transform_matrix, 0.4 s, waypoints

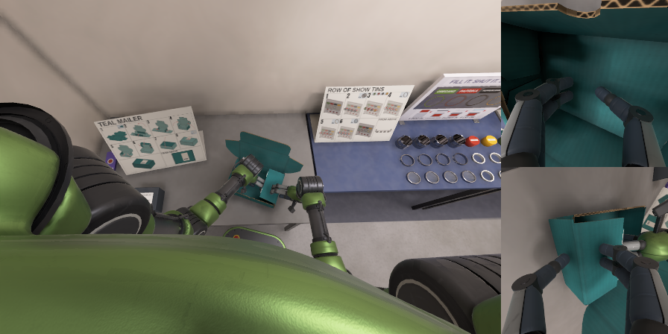R 358 -48 87, 7 65 -76, 8 75 65, 43, tips 0 -31 146, 12 29 146, -12 30 146. L 389 57 29, -3 -42 -91, 8 91 -42, 32, tips 0 25 145, 12 -25 147, -12 -24 146. Base. Camera 83 13 1002, 38 9 -92, 24 -97 0
right matrix: -0.994 0.076 0.073 0.358 0.105 0.752 0.650 -0.048 -0.005 0.654 -0.756 0.087; gripper: 0.043; thumb: 0.000 -0.031 0.146; index: 0.012 0.029 0.146; middle: -0.012 0.030 0.146
left matrix: -0.996 0.084 -0.028 0.389 0.088 0.905 -0.416 0.057 -0.009 -0.417 -0.909 0.029; gripper: 0.032; thumb: 0.000 0.025 0.145; index: 0.012 -0.025 0.147; middle: -0.012 -0.024 0.146
base: 0.000 0.000 0.000

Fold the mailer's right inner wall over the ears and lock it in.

right matrix: -0.994 0.078 0.071 0.360 0.105 0.772 0.626 -0.045 -0.006 0.630 -0.776 0.085; gripper: 0.044; thumb: 0.000 -0.030 0.145; index: 0.012 0.030 0.146; middle: -0.012 0.030 0.147
left matrix: -0.996 0.081 -0.037 0.385 0.089 0.895 -0.437 0.055 -0.003 -0.438 -0.899 0.015; gripper: 0.055; thumb: 0.000 0.048 0.149; index: 0.012 -0.024 0.147; middle: -0.012 -0.023 0.146
